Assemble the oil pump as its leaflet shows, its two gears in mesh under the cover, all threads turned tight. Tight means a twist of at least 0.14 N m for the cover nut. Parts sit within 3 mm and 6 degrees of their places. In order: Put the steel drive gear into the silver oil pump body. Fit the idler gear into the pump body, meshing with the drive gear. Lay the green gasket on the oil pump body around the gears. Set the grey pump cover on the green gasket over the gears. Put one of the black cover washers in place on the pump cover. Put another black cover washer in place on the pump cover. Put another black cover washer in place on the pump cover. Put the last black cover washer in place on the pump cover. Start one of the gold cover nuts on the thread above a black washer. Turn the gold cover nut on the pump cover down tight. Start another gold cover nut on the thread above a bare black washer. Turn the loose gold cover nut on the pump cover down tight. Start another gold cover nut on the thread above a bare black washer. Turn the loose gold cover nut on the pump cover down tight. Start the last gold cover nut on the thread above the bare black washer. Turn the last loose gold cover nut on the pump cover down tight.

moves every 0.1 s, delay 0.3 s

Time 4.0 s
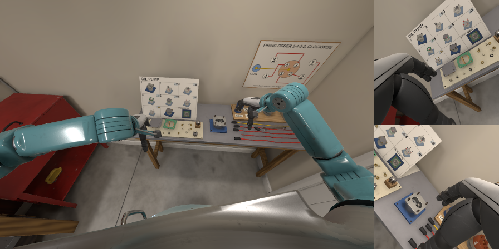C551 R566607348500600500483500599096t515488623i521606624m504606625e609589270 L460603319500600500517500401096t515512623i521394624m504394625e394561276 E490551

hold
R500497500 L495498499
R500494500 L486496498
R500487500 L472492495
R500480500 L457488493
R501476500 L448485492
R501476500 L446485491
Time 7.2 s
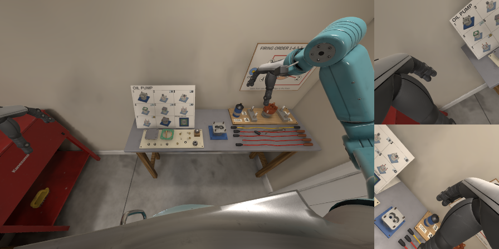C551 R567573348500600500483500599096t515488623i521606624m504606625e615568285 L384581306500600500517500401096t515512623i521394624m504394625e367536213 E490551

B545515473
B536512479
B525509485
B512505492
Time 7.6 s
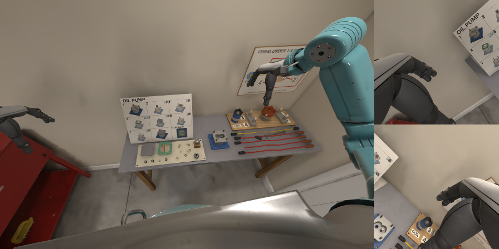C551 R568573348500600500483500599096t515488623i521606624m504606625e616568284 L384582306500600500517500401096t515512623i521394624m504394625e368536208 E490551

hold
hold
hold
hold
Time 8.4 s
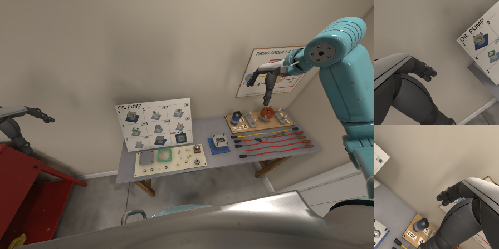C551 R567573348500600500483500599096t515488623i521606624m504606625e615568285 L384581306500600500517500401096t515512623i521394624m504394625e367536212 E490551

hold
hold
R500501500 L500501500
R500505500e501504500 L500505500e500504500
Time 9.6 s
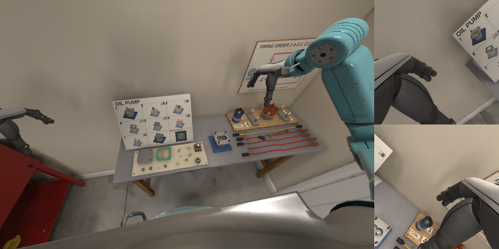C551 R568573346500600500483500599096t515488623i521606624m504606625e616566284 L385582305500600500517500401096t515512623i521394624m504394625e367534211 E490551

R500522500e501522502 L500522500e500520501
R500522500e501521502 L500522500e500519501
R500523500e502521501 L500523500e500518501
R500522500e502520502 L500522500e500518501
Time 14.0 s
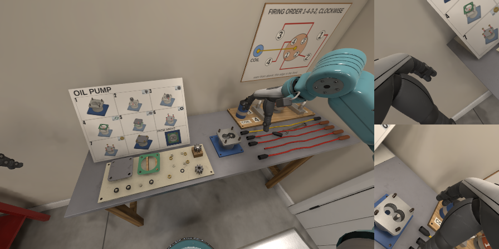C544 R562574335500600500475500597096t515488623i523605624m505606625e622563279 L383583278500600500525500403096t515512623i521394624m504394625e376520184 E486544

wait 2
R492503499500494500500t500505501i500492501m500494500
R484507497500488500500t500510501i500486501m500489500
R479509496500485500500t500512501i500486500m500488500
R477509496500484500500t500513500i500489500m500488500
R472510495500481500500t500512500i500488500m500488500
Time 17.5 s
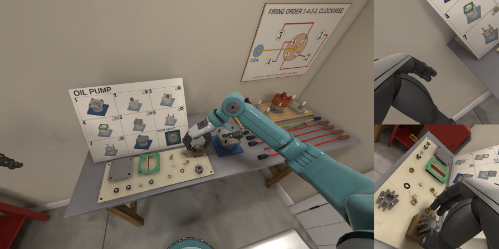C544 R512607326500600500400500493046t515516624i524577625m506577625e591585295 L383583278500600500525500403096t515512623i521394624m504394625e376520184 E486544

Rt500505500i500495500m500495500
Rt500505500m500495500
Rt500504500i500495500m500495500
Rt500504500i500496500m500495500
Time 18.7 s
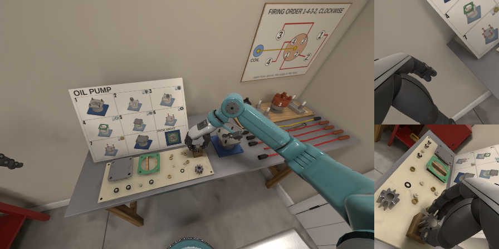C544 R512608326501600500400501493026t515523624i524565625m506563626e591585295 L383583278500600500525500403096t515512623i521394624m504394625e376520184 E486544

Rt501510499i499497499m500494499
Rt501514497i499495498m500492498
Ri499494498
Rt501513497i499492498m500492497
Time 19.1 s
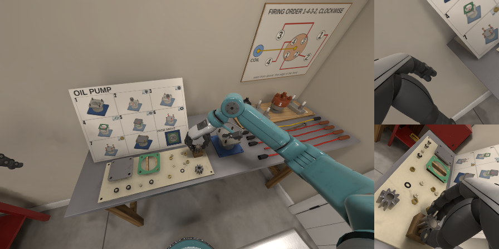C544 R512608326501600500400501493024t515524624i524563625m506562625e591585295 L383583278500600500525500403096t515512623i521394624m504394625e376520184 E486544

hold
Ri499493498
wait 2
R500490500
R500480500
R500471500
R502468501
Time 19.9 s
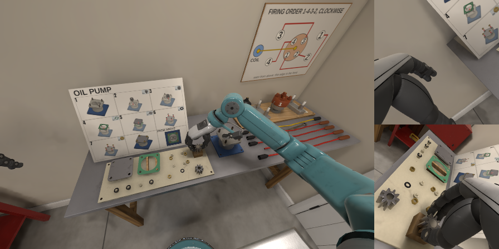C544 R512608326501600500400501493022t515525624i524563625m507561625e591585295 L383583278500600500525500403096t515512623i521394624m504394625e376520184 E486544

R511472505500502500500
R523479510500503500500
R536483515500504500500
R545485519500505500500
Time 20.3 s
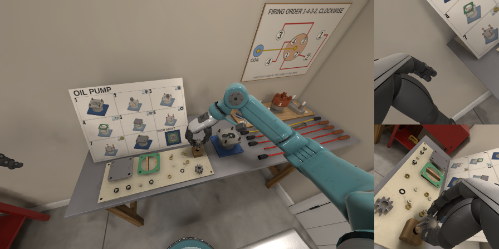C544 R512596326501600500400501493022t515525624i524562625m507561625e590580299 L383583278500600500525500403096t515512623i521394624m504394625e376520184 E486544

R549490520500505500500
R549496520500505500500
R540506517500505500500
R529515512500504500500
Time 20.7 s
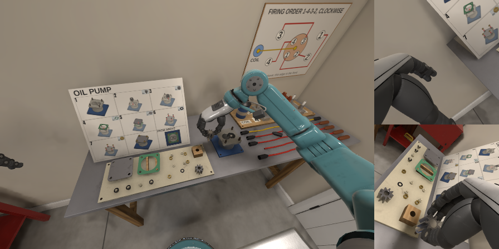C544 R525590332501600500400501499022t515525624i524562625m507561625e598576297 L383583278500600500525500403096t515512623i521394624m504394625e376520184 E486544

R515522506
R506523502500501499500
R500515500
R500506500
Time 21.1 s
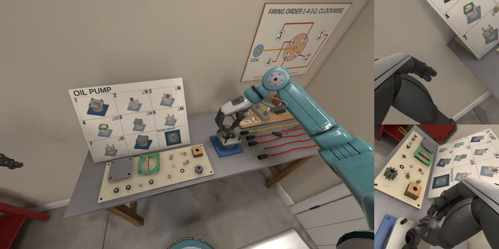C544 R542592339500600500400500505022t515525624i524562625m507561625e607573291 L383583278500600500525500403096t515512623i521394624m504394625e376520184 E486544

hold
hold
hold
R499501500
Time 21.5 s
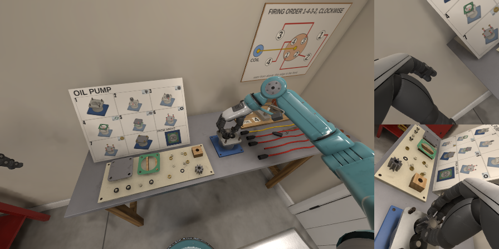C544 R544598339501600500400501506022t515525624i524562625m507561625e608575289 L383583278500600500525500403096t515512623i521394624m504394625e376520184 E486544

R499502500
R499504500
R499504499i499495499m499492497
R499502499
hold
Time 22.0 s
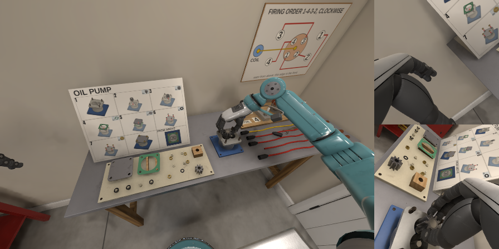C544 R543599339501600500400501506022t515525624i524562625m507561625e608575289 L383583278500600500525500403096t515512623i521394624m504394625e376520184 E486544

hold
R500500500
R500501500
R500503500
R500504500
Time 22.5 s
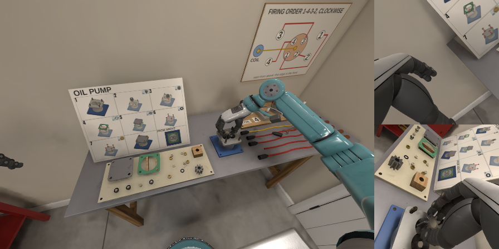C544 R543600339501600500400501506022t516525624i524563626m506561625e608576289 L383583278500600500525500403096t515512623i521394624m504394625e376520184 E486544

R500505500
R500506500
hold
R500501500
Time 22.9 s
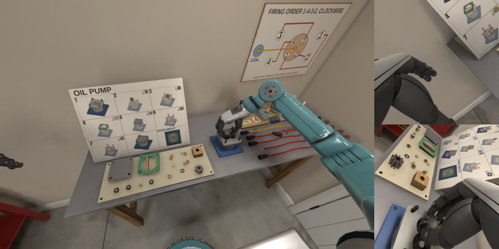C544 R543601339501600500400501506022t516525624i524563626m506561625e608576288 L383583278500600500525500403096t515512623i521394624m504394625e376520184 E486544

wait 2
R500503500
R500506500t500510498i500496499m500494497
R500505500t500503499i500499499m500498499
Rt500499500i500501500m500501500
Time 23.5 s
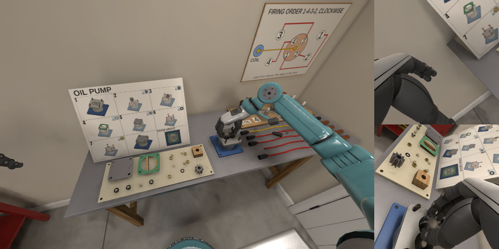C544 R543603339501600500400501506022t516525624i524563626m506561625e608577288 L383583278500600500525500403096t515512623i521394624m504394625e376520184 E486544

Ri500502500m500502500
Rt500499500i500503501
Rt500499500i500504501m500503501
Rt500496500i500509501m500508501
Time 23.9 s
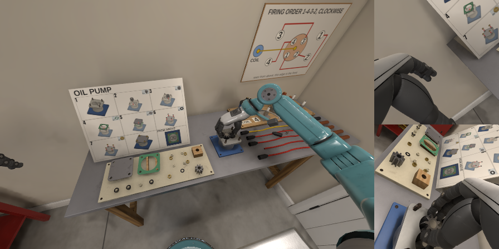C544 R543604339500600500400500506024t515522624i524562625m506561625e608577288 L383583278500600500525500403096t515512623i521394624m504394625e376520184 E486544

Rt500498500i500511500m500512500
Rt500501500i500512500m500512500
Ri500510500m500509500
Ri500507501
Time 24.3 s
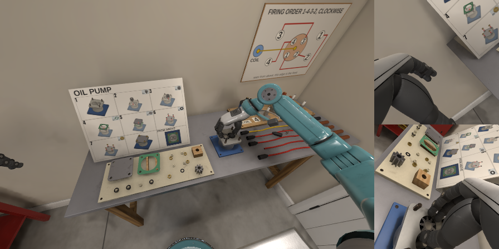C544 R543604339500600500400500506030t515520624i523565625m506565625e608577288 L383583278500600500525500403096t515512623i521394624m504394625e376520185 E486544

Ri500501501
R500498499t500495500i500502500m501511501
R500491499i500501500
R500483500m500507501
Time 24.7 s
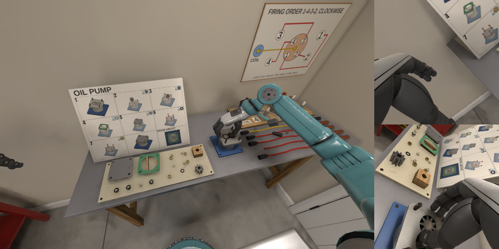C544 R543604339500600500400500506038t515522624i523576625m506573624e608577288 L383583278500600500525500403096t515512623i521394624m504394625e376520184 E486544

R500477500m500498500
R495480495500499500500m500495500
R486489485500497500500m500495500
R475498474500494500500
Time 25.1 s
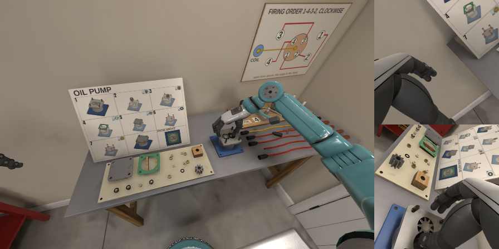C544 R543600339501600500400501506048t515517624i523577625m507583625e608576288 L383583278500600500525500403096t515512623i521394624m504394625e376520184 E486544

R467502464500491500500
R462506458499490501500e485516502
R460509457499489501500
R461513458500489500500
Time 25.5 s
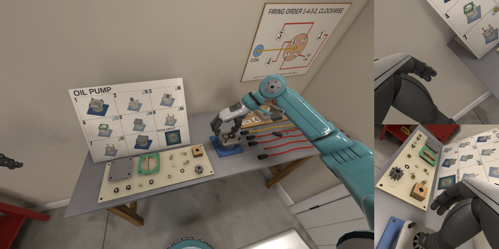C544 R538595333501600500400501502046t515517624i523578625m507578625e607575290 L383583278500600500525500403096t515512623i521394624m504394625e376520184 E486544

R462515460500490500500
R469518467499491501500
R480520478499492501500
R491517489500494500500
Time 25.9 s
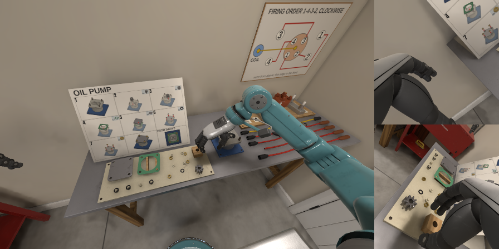C544 R522598316501600500401501487046t515517624i523578625m507578625e600582291 L383583278500600500525500403096t515512623i521394624m504394625e376520184 E486544

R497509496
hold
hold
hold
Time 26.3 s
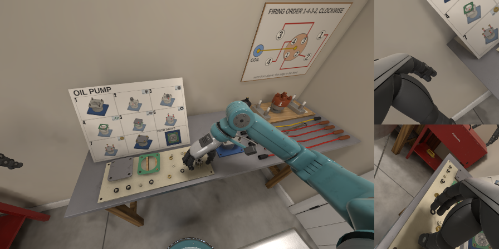C544 R512606306500600500403500475046t515517624i523578625m507578625e594587290 L383583278500600500525500403096t515512623i521394624m504394625e376520184 E486544

R501495512
R502492523500500501500
R501497524
R501505517
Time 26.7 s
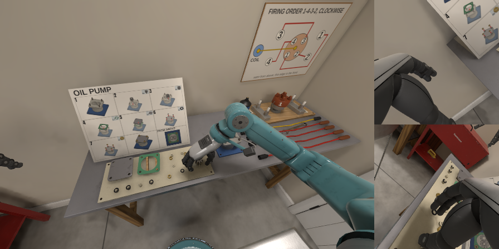C544 R512606307501600500403501475046t515517624i523578625m507578625e594587291 L383583278500600500525500403096t515512623i521394624m504394625e376520184 E486544

R500506509500500500500 L500500500
hold
hold
hold
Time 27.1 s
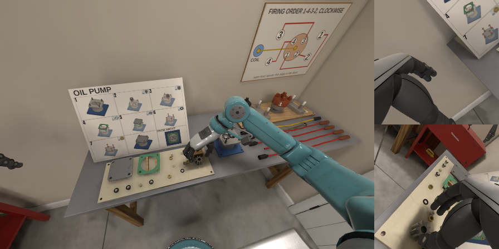C544 R513606315500600500403500475046t515517624i523578625m507578625e593586293 L383583278500600500525500403096t515512623i521394624m504394625e376520184 E486544

R501508501
R501516501500500499500
R500519501
R500516500
R500509500
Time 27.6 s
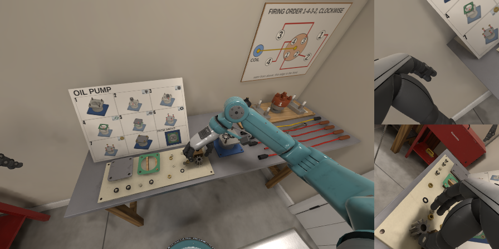C544 R513607315500600500403500475046t515517624i523578625m507578625e593586292 L383583278500600500525500403096t515512623i521394624m504394625e376520184 E486544

hold
hold
Rt500502500i500497500m500497500
Rt500505500i500495500m500495500
